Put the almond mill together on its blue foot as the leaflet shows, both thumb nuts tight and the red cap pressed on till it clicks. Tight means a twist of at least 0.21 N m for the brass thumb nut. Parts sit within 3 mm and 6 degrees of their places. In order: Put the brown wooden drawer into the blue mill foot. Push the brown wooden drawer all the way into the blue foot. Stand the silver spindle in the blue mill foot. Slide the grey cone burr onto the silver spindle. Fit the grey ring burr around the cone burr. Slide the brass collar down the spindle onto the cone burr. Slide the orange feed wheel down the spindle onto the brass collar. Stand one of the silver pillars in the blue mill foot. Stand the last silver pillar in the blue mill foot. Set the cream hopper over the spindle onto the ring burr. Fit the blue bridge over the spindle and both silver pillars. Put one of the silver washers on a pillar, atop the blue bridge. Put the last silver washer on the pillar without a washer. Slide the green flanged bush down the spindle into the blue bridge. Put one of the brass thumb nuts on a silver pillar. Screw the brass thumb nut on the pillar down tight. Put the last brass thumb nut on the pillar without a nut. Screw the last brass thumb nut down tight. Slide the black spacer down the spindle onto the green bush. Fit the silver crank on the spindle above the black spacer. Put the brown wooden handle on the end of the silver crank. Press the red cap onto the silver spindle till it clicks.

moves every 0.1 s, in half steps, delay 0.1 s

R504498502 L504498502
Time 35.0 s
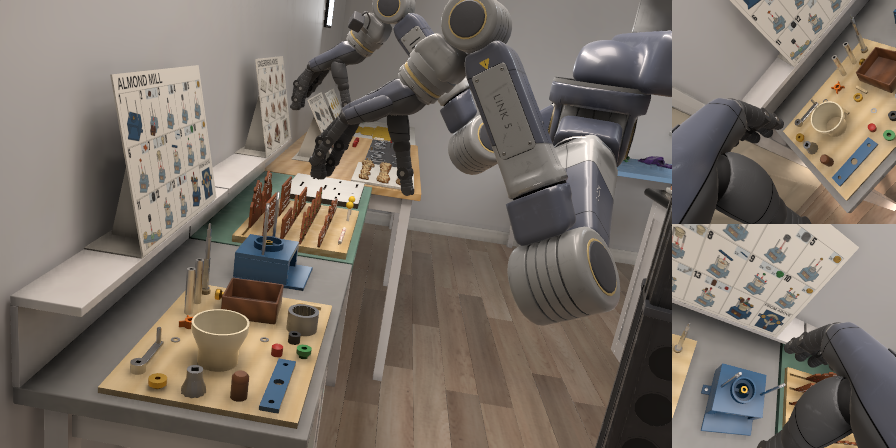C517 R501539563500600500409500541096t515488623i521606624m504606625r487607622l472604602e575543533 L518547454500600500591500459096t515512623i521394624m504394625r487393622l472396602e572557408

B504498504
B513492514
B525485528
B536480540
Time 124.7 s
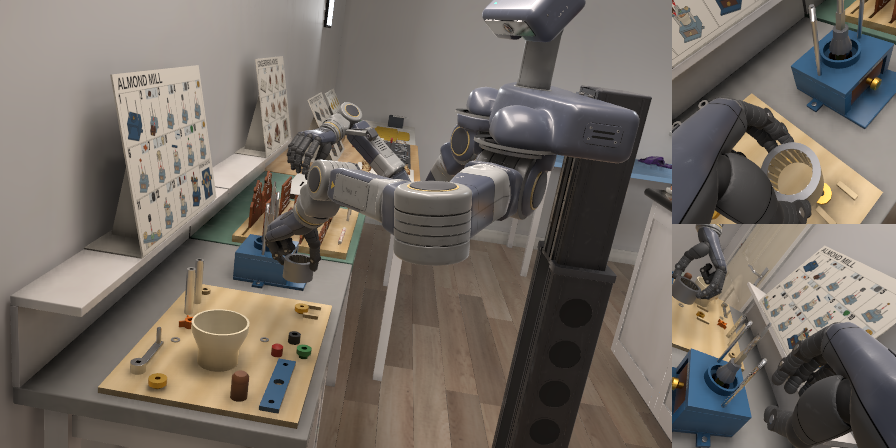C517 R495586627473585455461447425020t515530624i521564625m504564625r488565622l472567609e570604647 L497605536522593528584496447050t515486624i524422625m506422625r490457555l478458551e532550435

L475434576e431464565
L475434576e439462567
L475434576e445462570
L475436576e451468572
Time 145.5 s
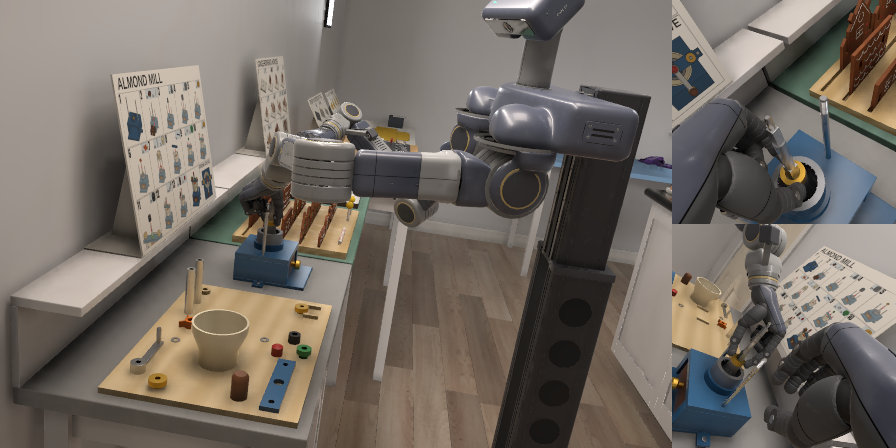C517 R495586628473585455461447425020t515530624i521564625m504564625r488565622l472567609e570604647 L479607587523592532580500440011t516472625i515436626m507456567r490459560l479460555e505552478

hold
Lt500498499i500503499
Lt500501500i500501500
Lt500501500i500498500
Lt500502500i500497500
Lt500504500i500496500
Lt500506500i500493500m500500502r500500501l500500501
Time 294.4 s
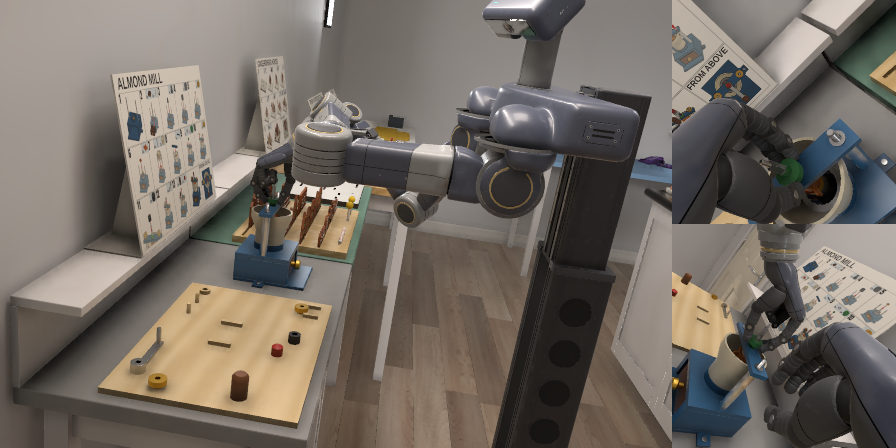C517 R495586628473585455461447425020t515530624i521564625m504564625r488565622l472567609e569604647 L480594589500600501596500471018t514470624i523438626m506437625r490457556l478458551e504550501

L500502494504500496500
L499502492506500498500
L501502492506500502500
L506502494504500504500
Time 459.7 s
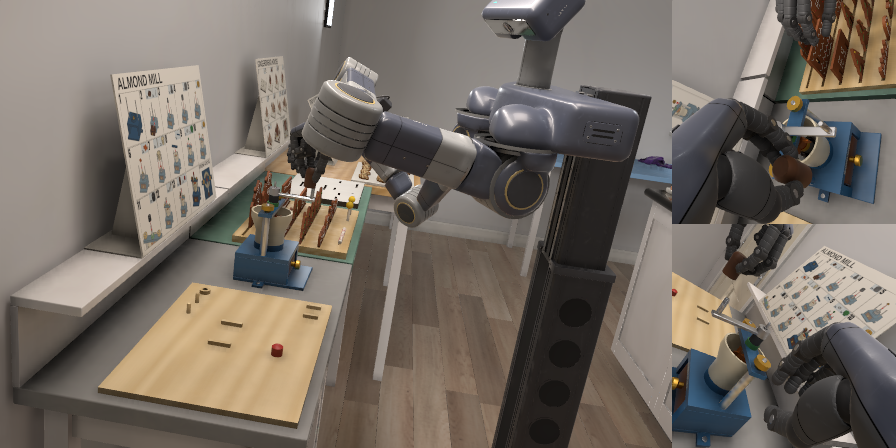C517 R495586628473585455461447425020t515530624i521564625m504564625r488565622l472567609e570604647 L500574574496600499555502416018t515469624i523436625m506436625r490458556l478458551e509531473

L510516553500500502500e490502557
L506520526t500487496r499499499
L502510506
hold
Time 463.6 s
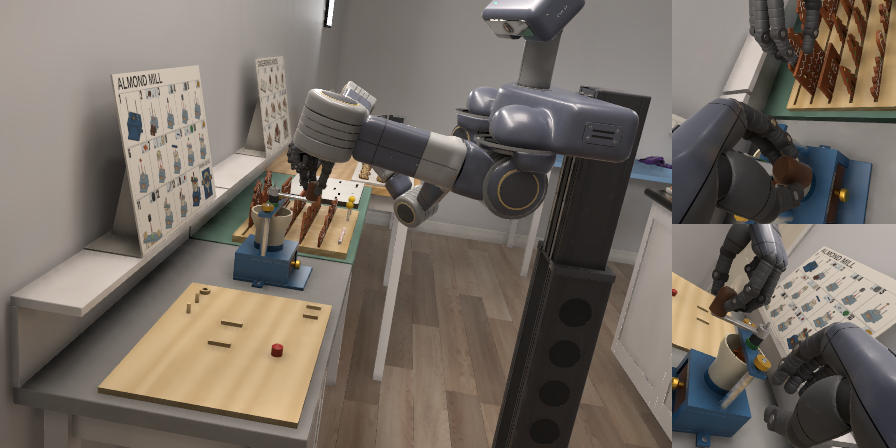C517 R495586628473585455461447425020t515530624i521564625m504564625r488565622l472567609e570604647 L501585586496600504555505417023t514472625i524434626m506434625r490457556l478458551e506536483

Lt500507500i500493500m500493500r500501502l500501501
Lt500506500i500495500m500496500r501503503l501503503
Lm500497500r500502506l500501504
Lr500501504l500501503
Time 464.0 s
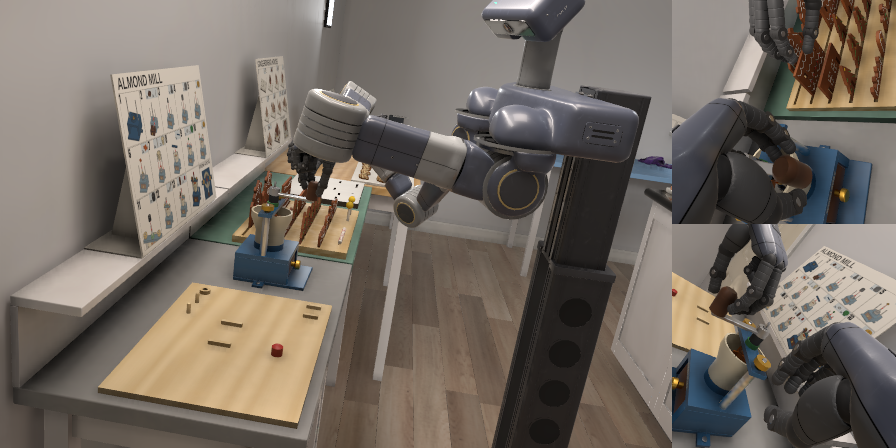C517 R495586628473585455461447425020t515530624i521564625m504564625r488565622l472567609e570604647 L501585586496600504555505417035t514478625i523428626m506429625r490460559l478460554e506536483

Ll500499504
Lt501500500m501500500r500500502l501501504
Lr500500502l501501504
Lr500500502
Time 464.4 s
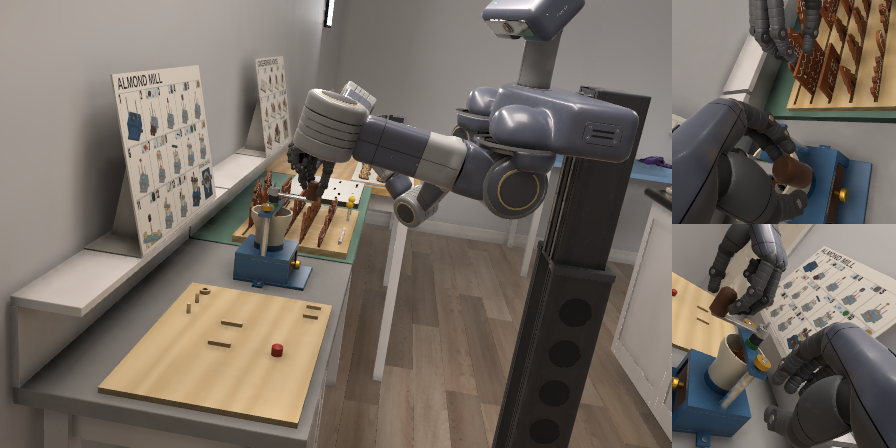C517 R495586628473585455461447425020t515530624i521564625m504564625r488565622l472567609e570604647 L501585586496600504555505417035t515478625i523428626m507428625r490460563l479461559e506536483

Lr500500502
Lr500500502
L502486496t500496500i500502500m500501500
L502464496t500492498i500504499m500503499r500500499l500499498
L501450486500498500500t500499500i500501500m500501500r500500501l500499500
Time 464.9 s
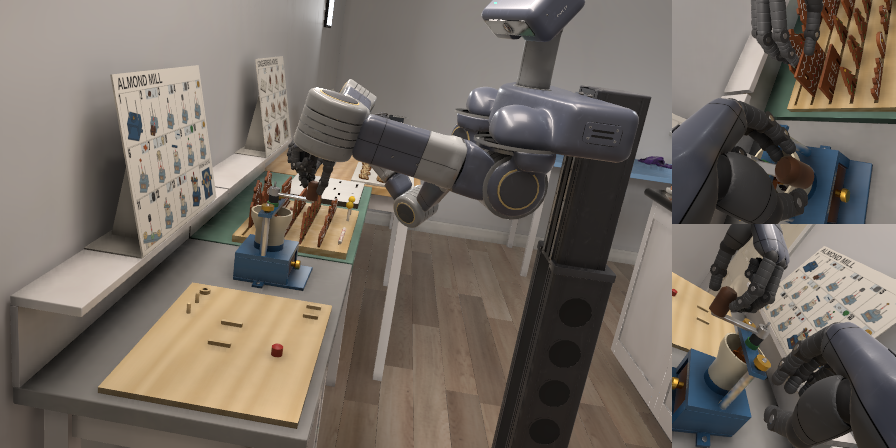C517 R495586628473585455461447425020t515530624i521564625m504564625r488565622l472567609e570604647 L501583585496600504555505417032t515476625i523429626m507429625r490460565l479461559e506535483

L502452466500496500500t500502500l500500501
L500474440500492498500e514486451
L498506416500488498500e521498426
L495532404500488500500t500501500e526514416
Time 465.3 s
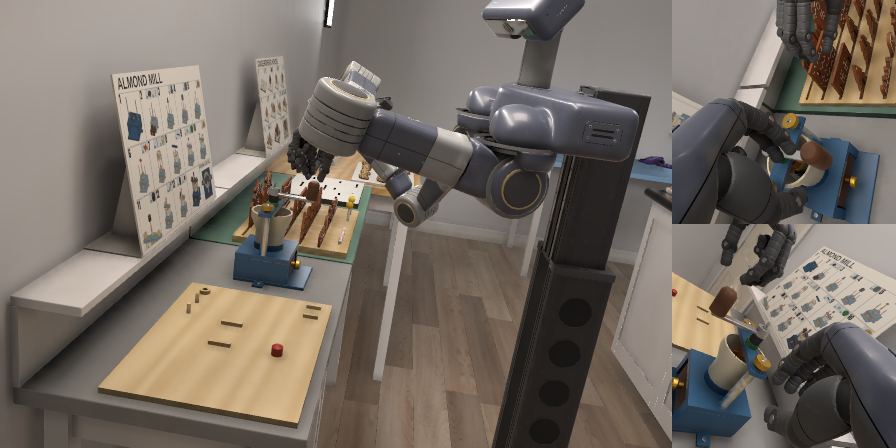C517 R495586628473585455461447425020t515530624i521564625m504564625r488565622l472567609e570604647 L501576574496600503560505420032t515476624i523430626m507429625r490460566l478461560e509532472

L495546404498488498500e530524412
L497552406498488498500e534532417
L497554408498488498500e542532415
L497556408498488498500e548534420
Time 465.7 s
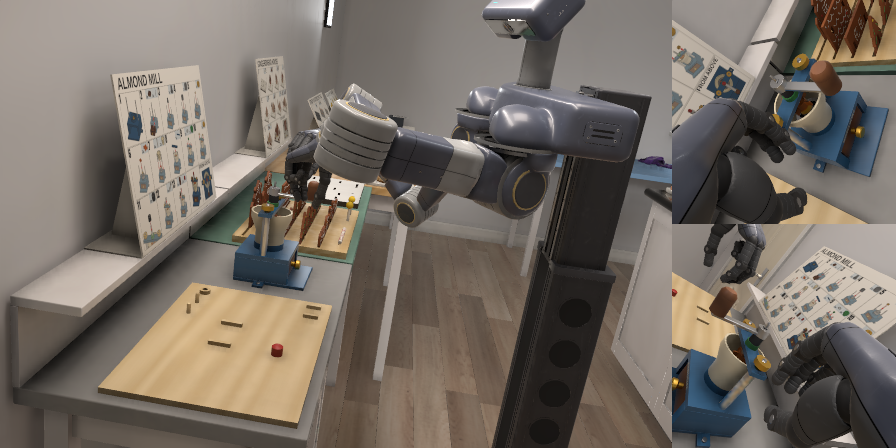C517 R495586628473585455461447425020t515530624i521564625m504564625r488565622l472567609e570604647 L499587553497600502567504426032t515477624i523430626m507429625r490460566l478461560e517538453

L495556406498488500500e557534424
L495554406500488500500e567534425
L497554406500488498500e573534433
L497556408498488498500e576532438
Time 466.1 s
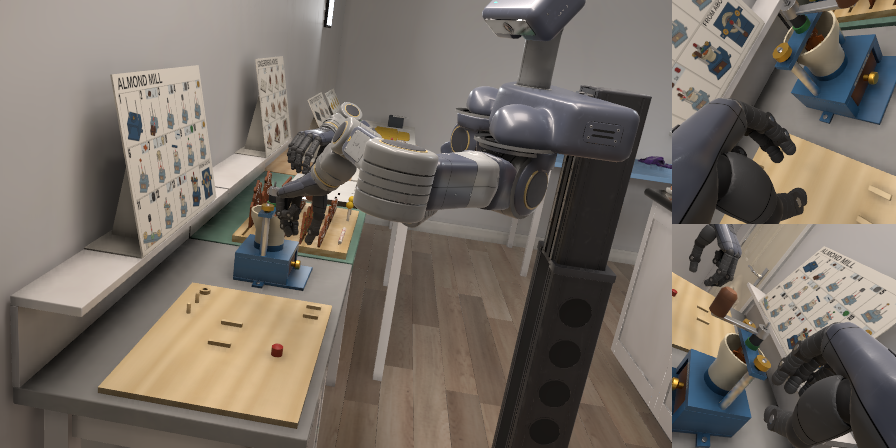C517 R495586627473585455461447425020t515530624i521564625m504564625r488565622l472567609e570604647 L498600532498600502574503432032t515477624i523430626m507429625r490460566l478461560e532545436

L495556408498488498500e580532444
L495554408498488498500e583526452
Re498500502 L495554408500488500500e585522460
L495552406500488500500
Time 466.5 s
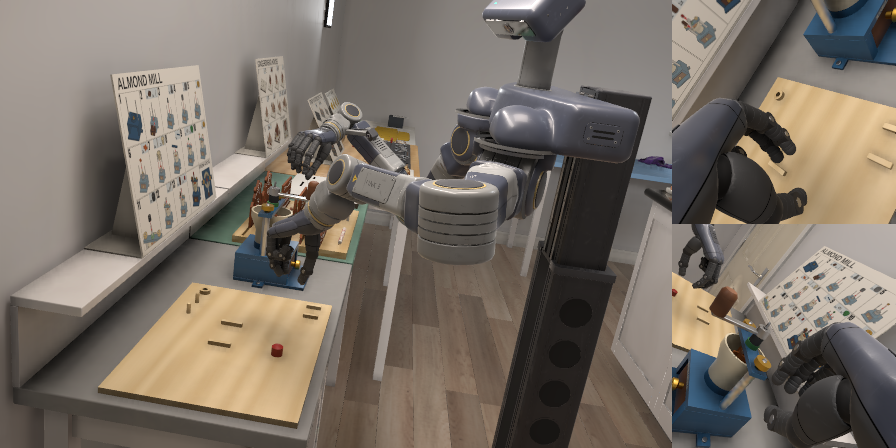C517 R495586627473585455461447425020t515530624i521564625m504564625r488565622l472567609e570604647 L496611515499600501579501439032t515477624i523430626m507429625r490460566l478461560e545550427

L495550406498488498500
L498544416498488498500
L497532432500490500500e548502493
L499520456500494500500
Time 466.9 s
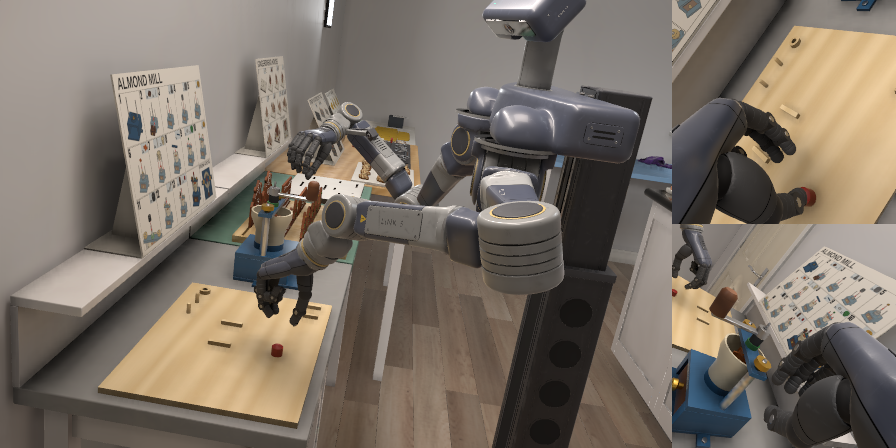C517 R495586627473585455461447425020t515530624i521564625m504564625r488565622l472567609e570604647 L495621495499600500584501446032t515477624i523430626m507429625r490460566l478461560e563554421

hold
L502500498
hold
hold
hold
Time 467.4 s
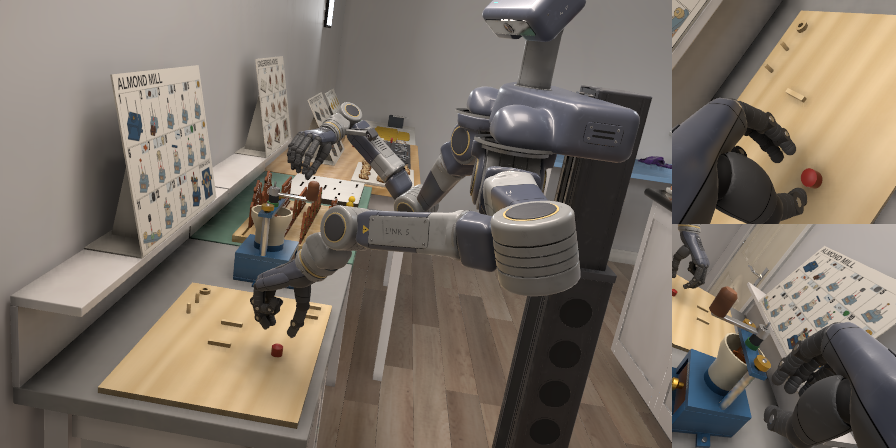C517 R495586627473585455461447425020t515530624i521564625m504564625r488565622l472567609e570604647 L495623492500600500585501447032t515477624i523430626m507429625r490460566l478461560e567554420

hold
L502498502
hold
L502500502
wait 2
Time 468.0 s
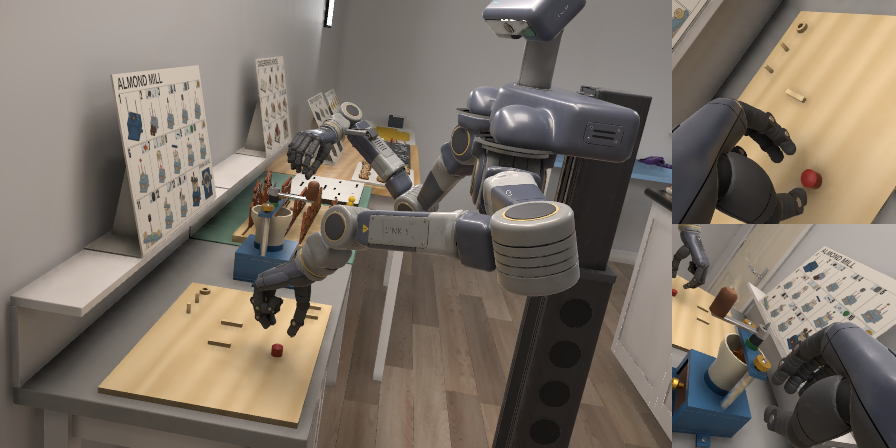C517 R495586627473585455461447425020t515530624i521564625m504564625r488565622l472567609e570604647 L495623492500600500585501447032t515477624i523430626m507429625r490460566l478461560e567554420

L500516500t500499500i500501500
L498532500500498498500m500501500
L500536500
L502532500
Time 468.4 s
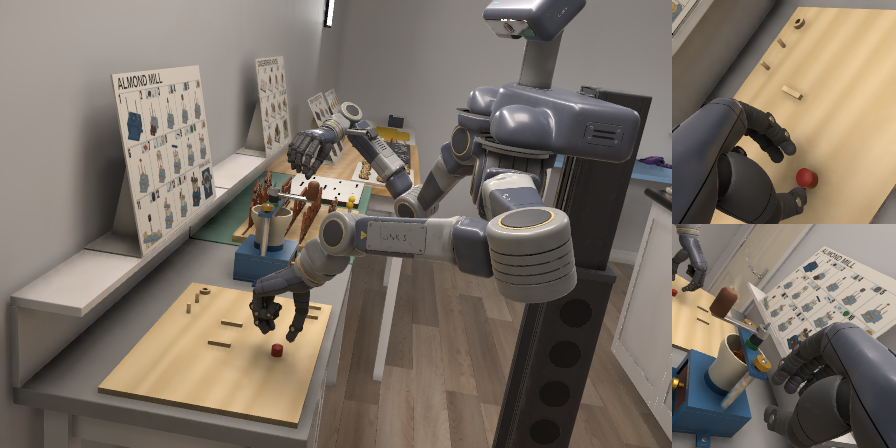C517 R495586627473585455461447425020t515530624i521564625m504564625r488565622l472567609e570604647 L494628492501600500585500448031t515476624i523430625m507430625r490460566l478461560e566558420

L502526500
L502520500
L502512500
hold
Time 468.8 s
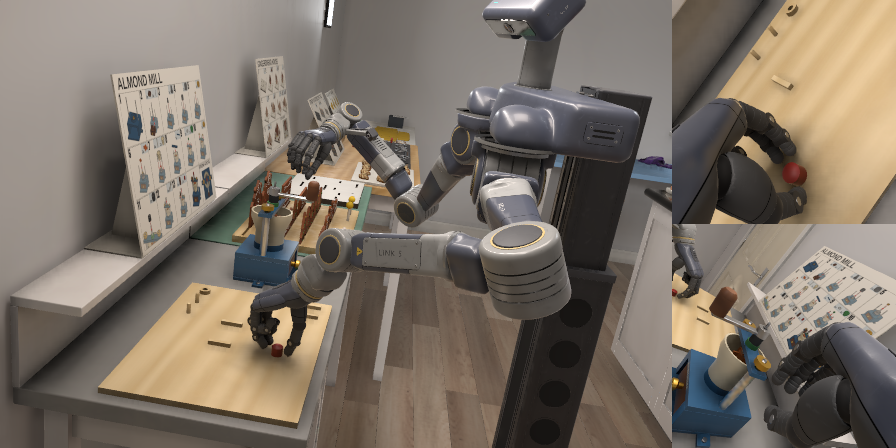C517 R495586627473585455461447425020t515530624i521564625m504564625r488565622l472567609e570604647 L494633492501600500585500448031t515476624i523431625m507430625r490460566l478461560e566562421

hold
hold
Lt500496500i500505500m500504500
hold
Lt500496500i500506500m500505500
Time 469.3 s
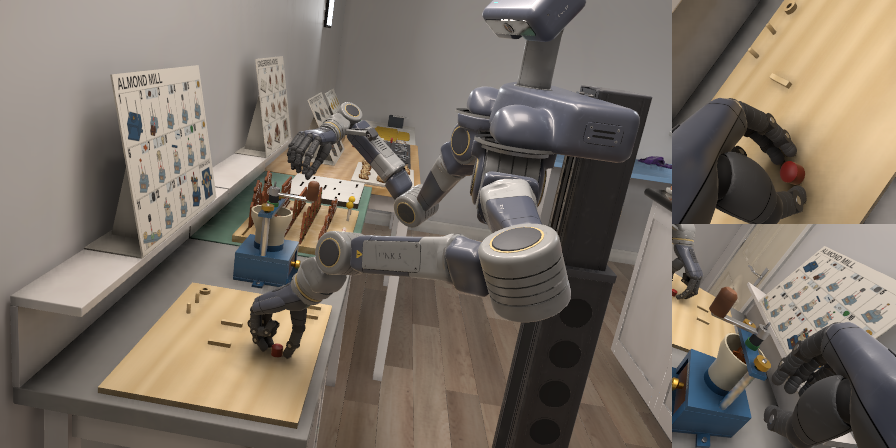C517 R495586627473585455461447425020t515530624i521564625m504564625r488565622l472567609e570604647 L494633492501600500585500448024t515473624i523434626m507433625r490460566l478461560e566562421

Lt500496500i500506500m500505500
Lt500496500i500506500m500505500
Lt500496500i500506500m500505500
Lt500501500i500501499m500505500
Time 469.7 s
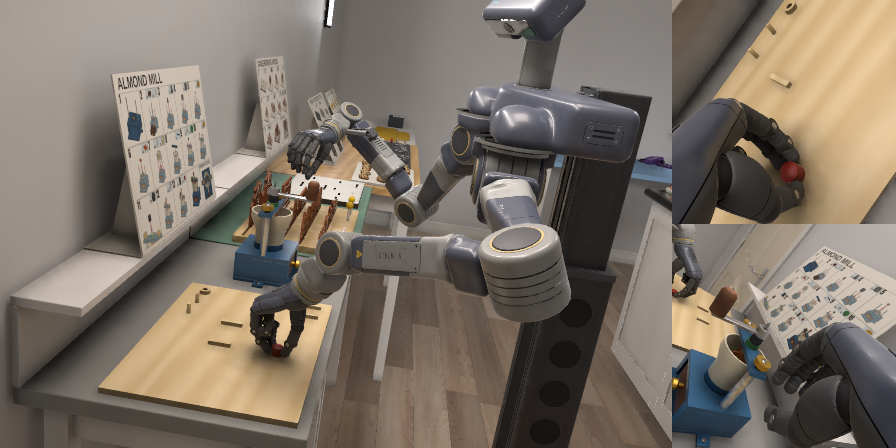C517 R495586627473585455461447425020t515530624i521564625m504564625r488565622l472567609e570604647 L494633492500600500585500448016t515470625i524440626m507439625r490460566l478461560e566562421

Li500500499m500505500
Lt500494499i500505499m500501499l500500499
Lt501484496i499508498m499503498r500500498l501500497
Lr500500497
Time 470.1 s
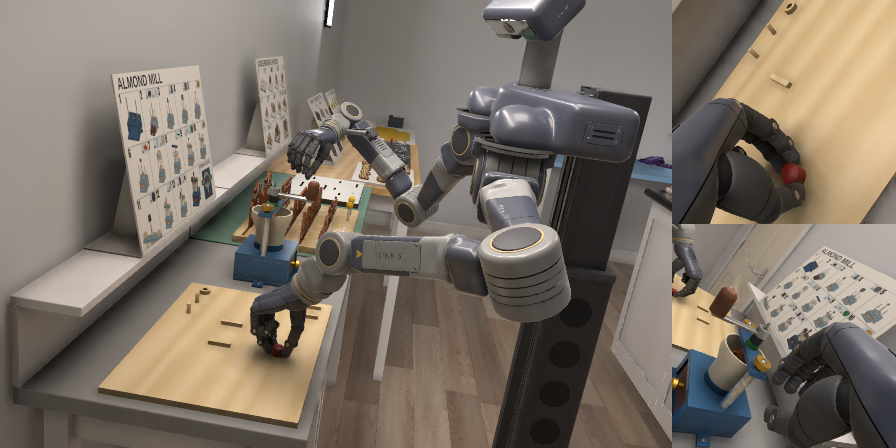C517 R495586627473585455461447425020t515530624i521564625m504564625r488565622l472567609e570604647 L494633492501600500585500448013t515469624i524442626m506441625r490460566l479461559e566562421

Lt502485495i498508497m499505497r500500497l501499497
Lt502485495i498509497m500506497r500500497l501500497
Li498510497r500500497l500500498
Lr500500497l500500498
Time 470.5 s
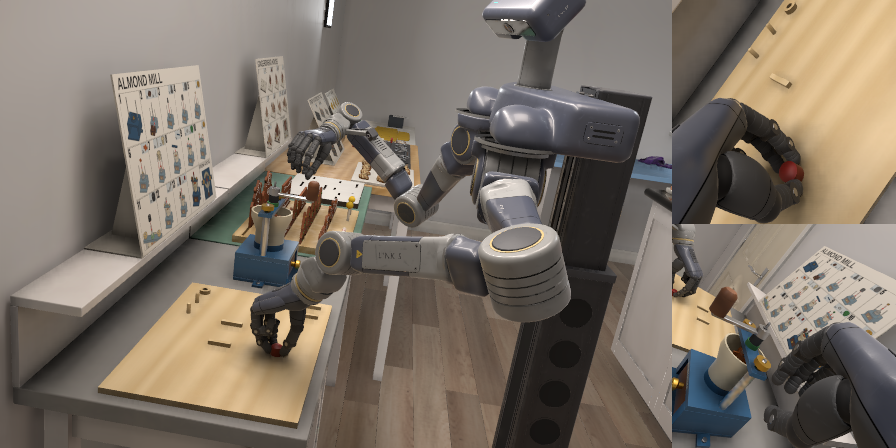C517 R495586627473585455461447425020t515530624i521564625m504564625r488565622l472567609e570604647 L494633492501600500585500448012t515468624i524441626m506441625r490460561l479461555e566562421

Lt502485495r500500497l500500498
hold
L502486500i498510496r500499497l500499498
L502462500e498470496
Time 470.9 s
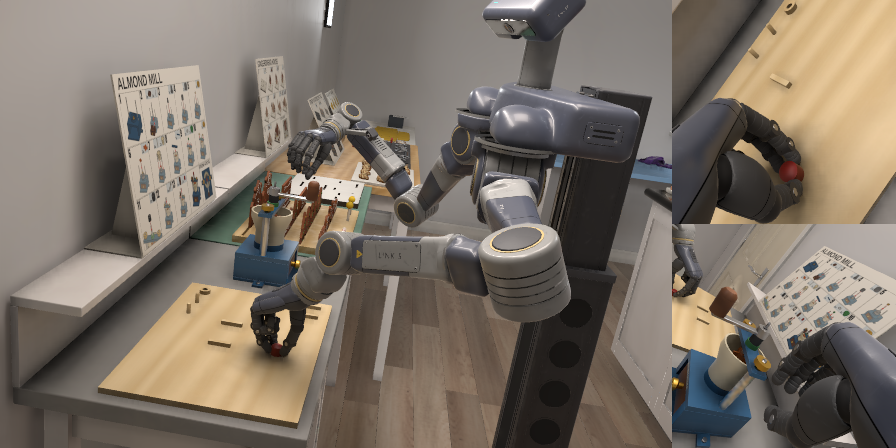C517 R495586627473585455461447425020t515530624i521564625m504564625r488565622l472567609e570604647 L494632492501600500585500448012t514468624i524442626m506441625r490460558l479460553e566561421

L501448512e486464499
L496452534e466480504
L492458559t503485496r499499499l500499499e443496512
L490454577
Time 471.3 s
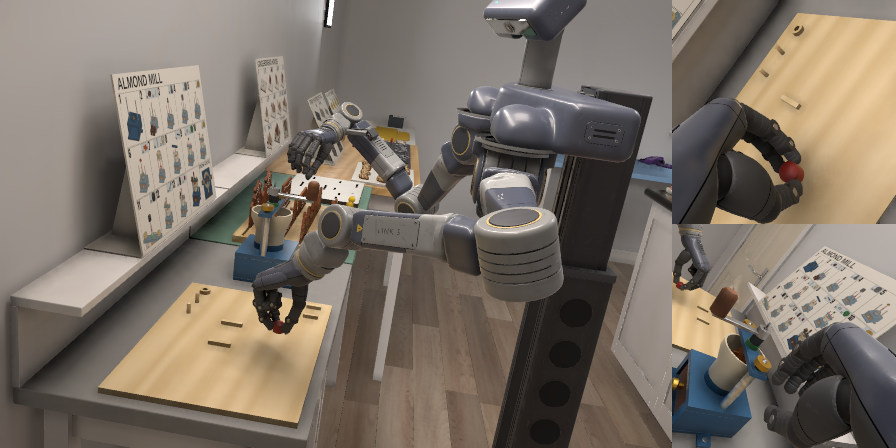C517 R495586627473585455461447425020t515530624i521564625m504564625r488565622l472567609e570604647 L493622499500600500585500448012t514468624i524442625m506441625r490459557l478459552e560556422

L488450587t503484495i497510496r500498499
L488448587
L488446587t503483494i498511496e403482549
L488446587e404472559
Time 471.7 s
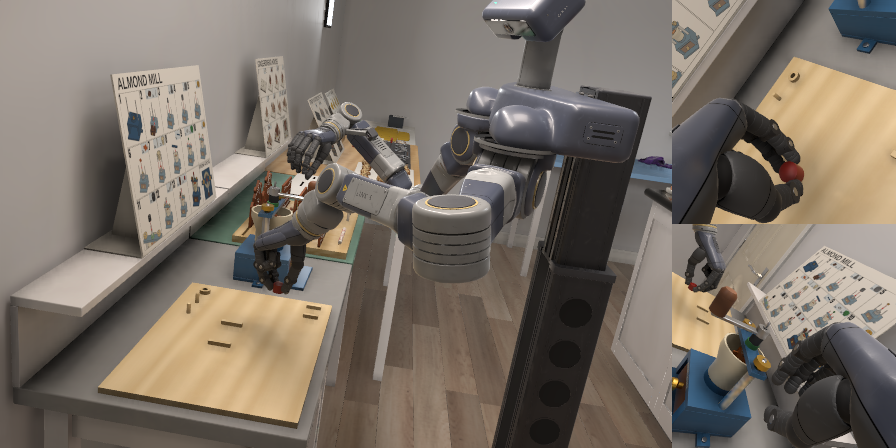C517 R495586627473585455461447425020t515530624i521564625m504564625r488565622l472567609e570604647 L490611518501600500585499448012t515468624i524442625m506441624r490457556l478458551e540554430

L488448587t503482494i498512496m500506497e410474565
L488448587m500507497e417474568
Re500498498 L488446587e425470576
L488446585t503482494i497513495e434468581
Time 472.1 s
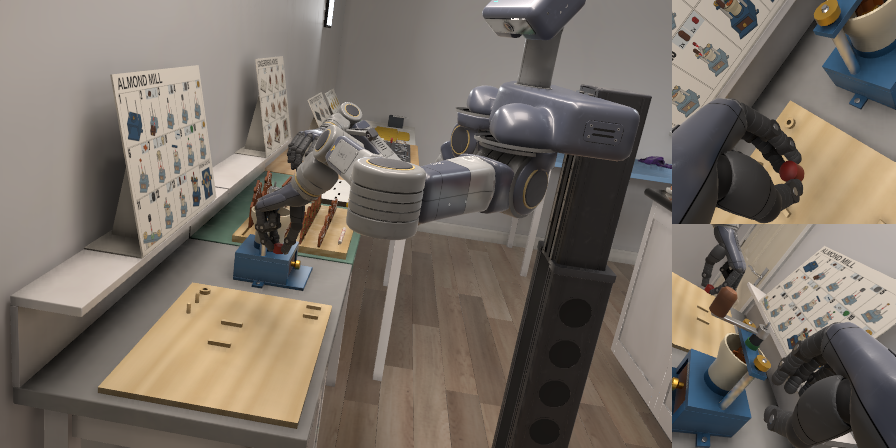C517 R495586627473585455461447425020t515530624i521564625m504564625r488565622l472567609e570603647 L487599538501600500585499448012t515468624i525442626m507441625r490457556l478458551e521548445

L488446585t503481494e442470584
L488446585i496513495e450470586
L490446585e458470587
L490448585t504481493e466468587
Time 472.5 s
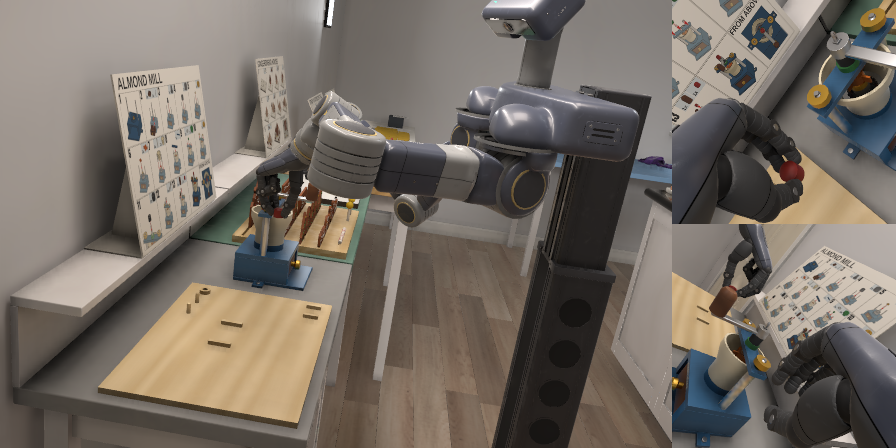C517 R495586628473585455461447425020t515530624i521564625m504564625r488565622l472567609e570604647 L485587557501600500585499448012t515468624i524442626m507441625r490457556l478458551e510541464

L488448585e472472590
L488448585e479476592
L488458585e485480591
L488474585e490486589
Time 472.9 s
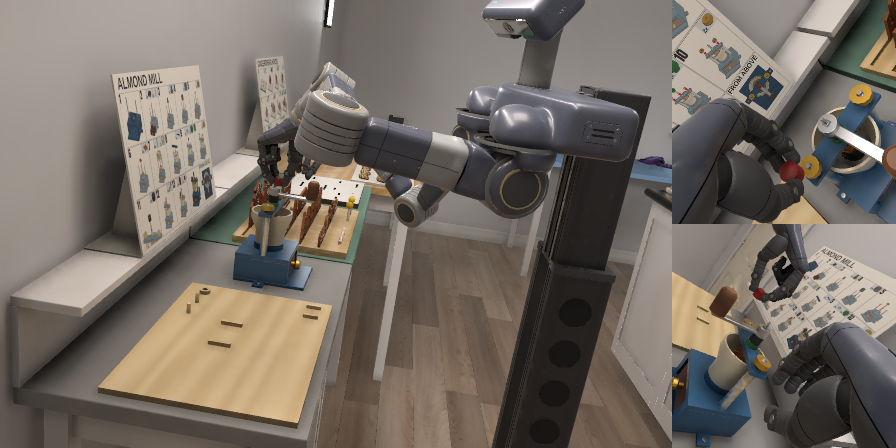C517 R495586628473585455461447425020t515530624i521564625m504564625r488565622l472567609e570604647 L482577577501600500585499448012t516468624i523441626m507442624r490457556l478458551e506535484

L491494569e495496573
L495514544
L498518522
L500510506
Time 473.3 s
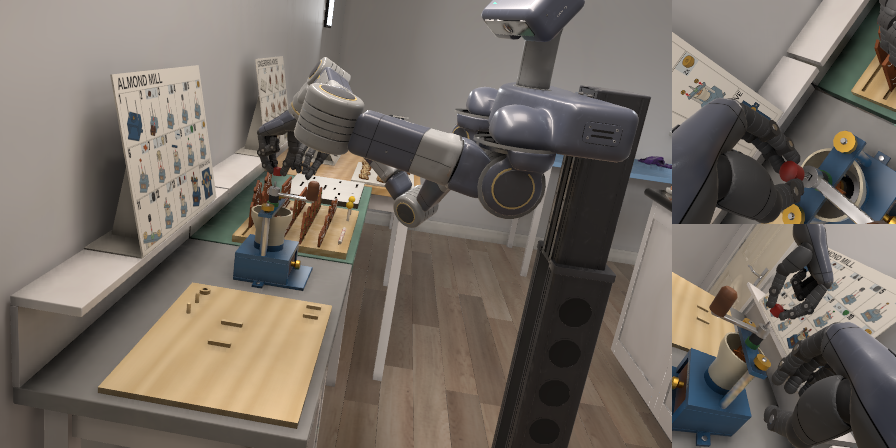C517 R495586628473585455461447425020t515530624i521564625m504564625r488565622l472567609e570604647 L480578588501600500585499448012t516468624i523441626m507442624r490457556l478458551e505535495

hold
Lt502480493i498515494
hold
hold
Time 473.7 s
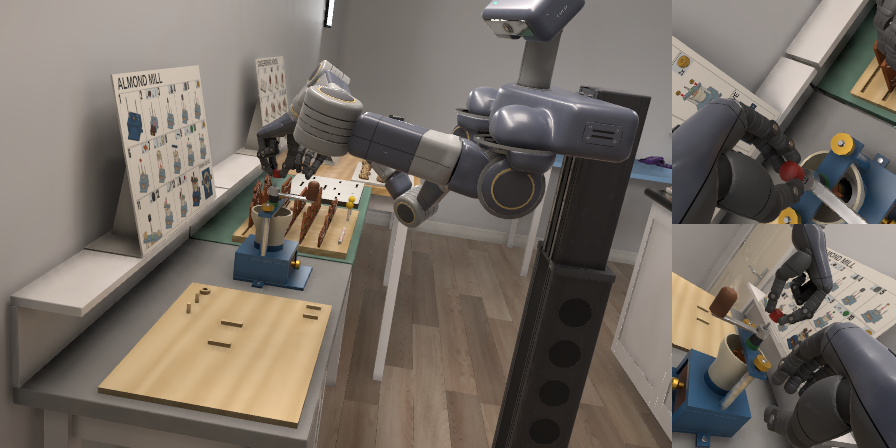C517 R495586628473585455461447425020t515530624i521564625m504564625r488565622l472567609e570604647 L480579589501600500585499448011t515468624i525442626m507441625r490457556l478458551e505536496

hold
hold
L502498494
hold
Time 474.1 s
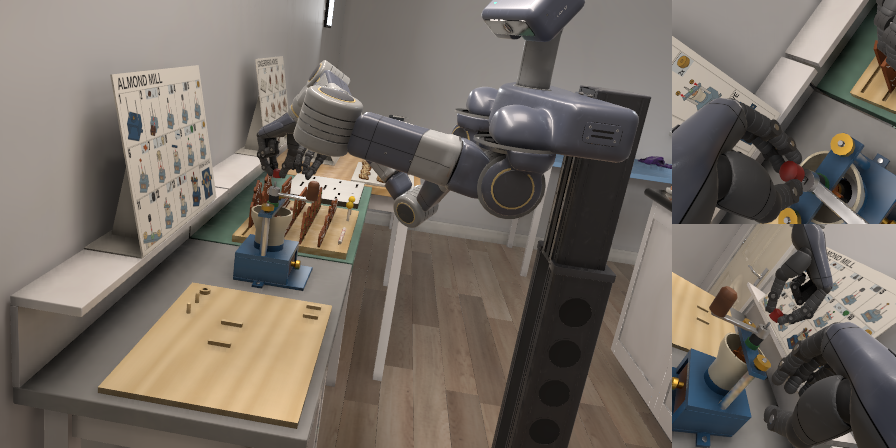C517 R495586628473585455461447425020t515530624i521564625m504564625r488565622l472567609e570604647 L480579589501600500585500448011t514468624i525443625m507441625r490457556l478458551e505536496

hold
hold
L502504496508500501500
L501508492514500505500
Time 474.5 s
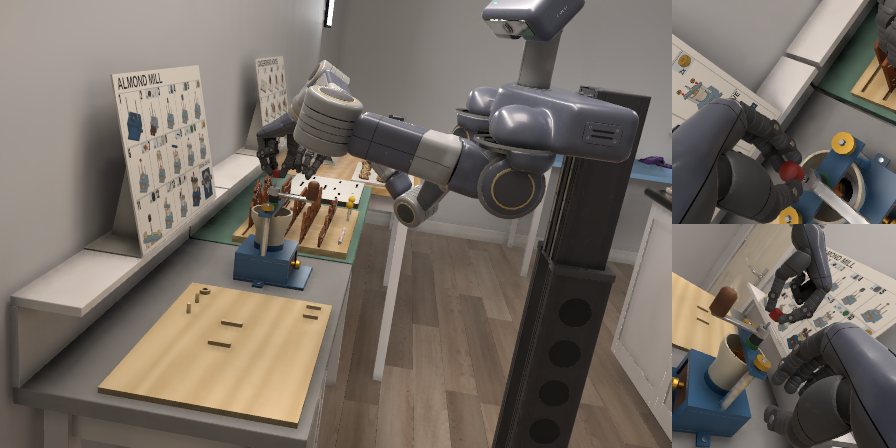C517 R495586628473585455461447425020t515530624i521564625m504564625r488565622l472567609e570604647 L480579588500600502585501448011t514468624i525443625m507441625r490457556l478458551e505536494

L501506492
L502504496t505480493
L502506498
L502506498
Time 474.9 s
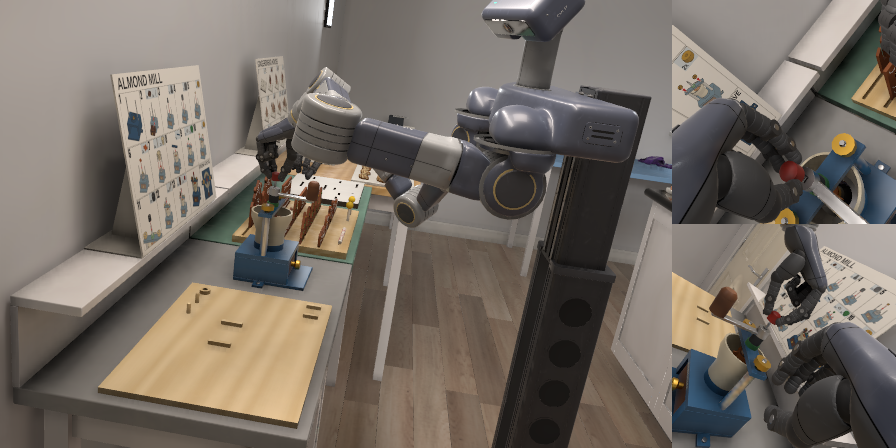C517 R495586628473585455461447425020t515530624i521564625m504564625r488565622l472567609e570604647 L480581588499600506585505448011t515468624i525442625m507441625r490457556l478458551e504538491

L502506498
L502506498i495515494
L504504498
hold
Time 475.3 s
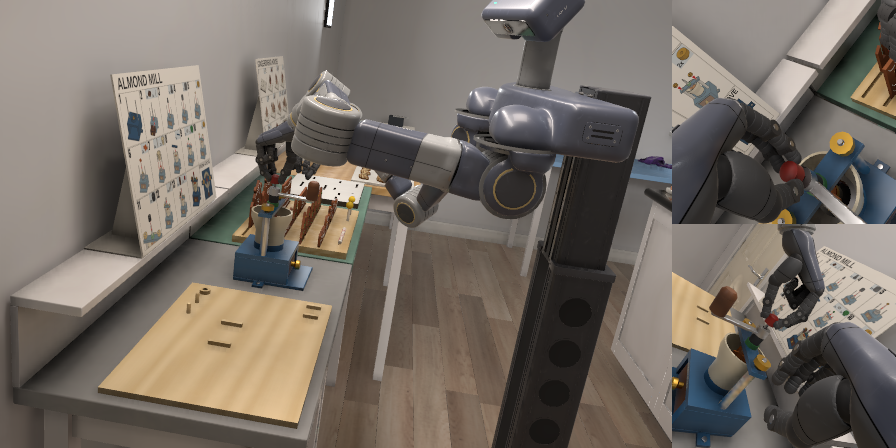C517 R495586628473585455461447425020t515530624i521564625m504564625r488565622l472567609e570604647 L480582588499600506585505448012t516468624i523442626m507442624r490457556l478458551e504539491

hold
Lt502480493m499506498
L502500496
L502504496
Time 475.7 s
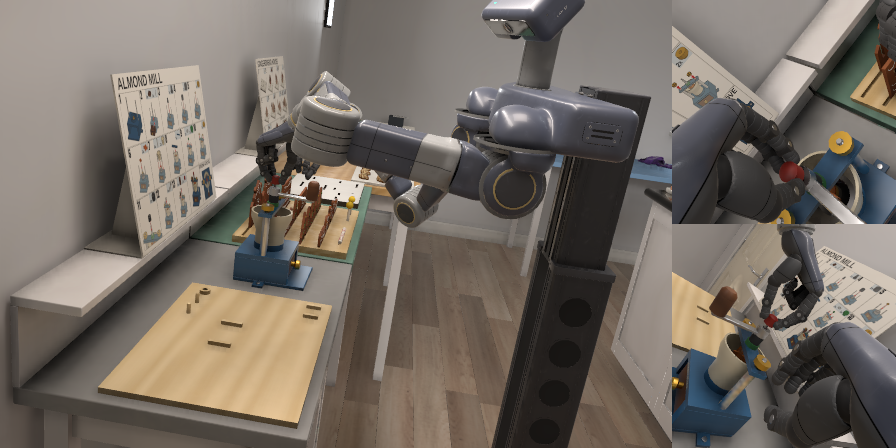C517 R495586628473585455461447425020t515530624i521564625m504564625r488565622l472567609e570604647 L480582588499600506585504448012t516468624i523442626m506442625r490457556l478458551e504539491

L502508498
L502510498
L502508498
L502510496
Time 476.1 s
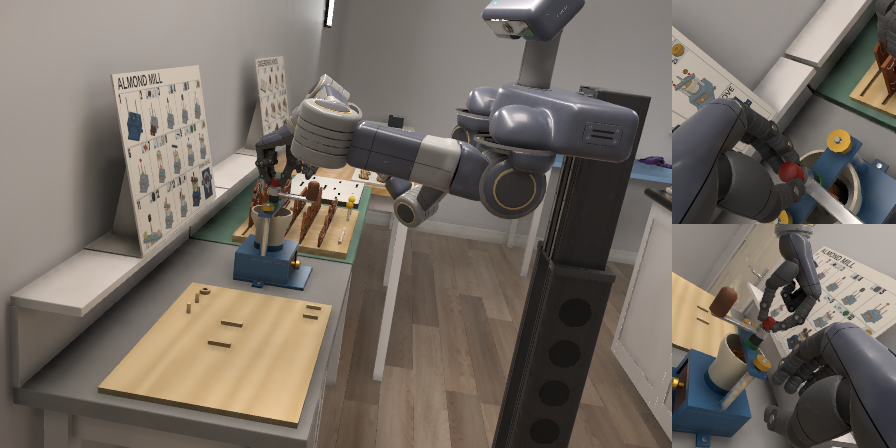C517 R495586628473585455461447425020t515530624i521564625m504564625r488565622l472567609e570604647 L480584588498600507585505448011t516468624i523442626m505442625r490457556l478458551e504540491

L502514496t501480493m501505498
L502516496
L502518496
hold
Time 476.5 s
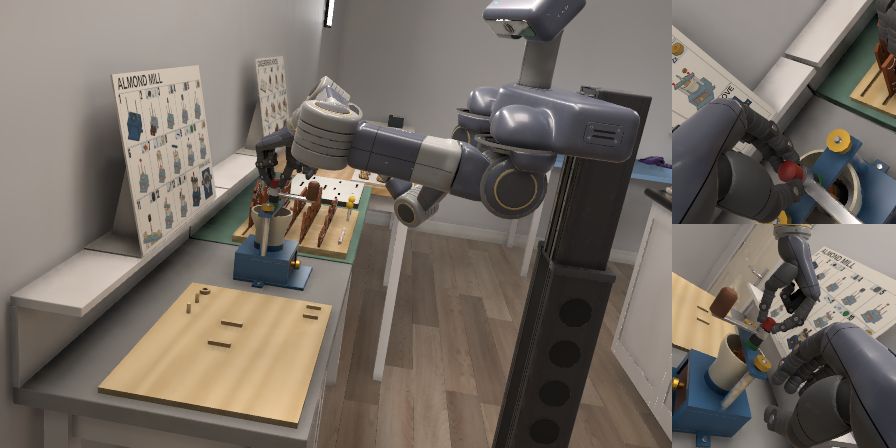C517 R495586628473585455461447425020t515530624i521564625m504564625r488565622l472567609e570604647 L480584588498600507585506448012t516468624i523442626m507442624r490457556l478458551e504541491

hold
L502510496e500500498
L502504496500500498500e500498500
L504500496e500498502
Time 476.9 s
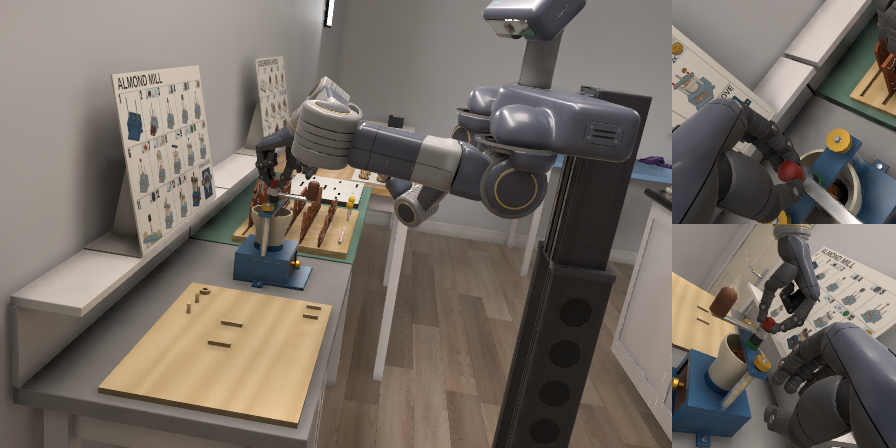C517 R495586628473585455461447425020t515530624i521564625m504564625r488565622l472567609e570604647 L480584588498600507585505448012t515468624i523442626m507442624r490457556l478458551e504540491

L504496496t501480494e500498502
L502494498e500498502
L502494498e500498502
L504494498
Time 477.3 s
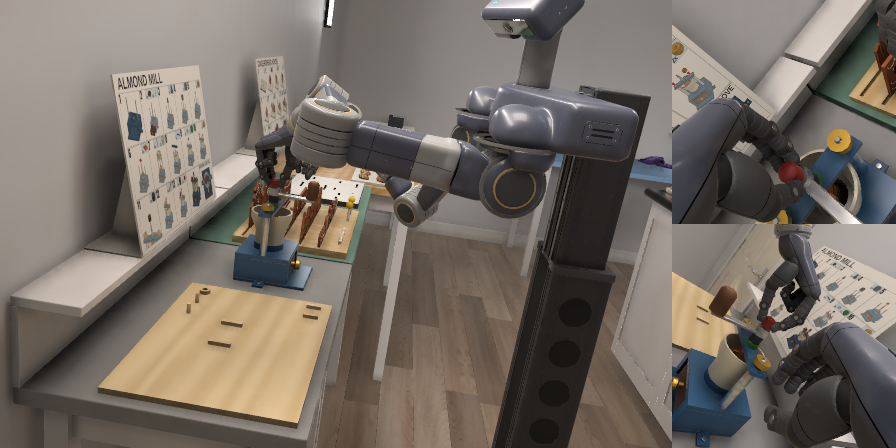C517 R495586628473585455461447425020t515530624i521564625m504564625r488565622l472567609e570604647 L480584588499600507585504448012t515469625i523442626m507442625r490457556l478458551e504540491

hold
hold
L502496496
L502498496
hold
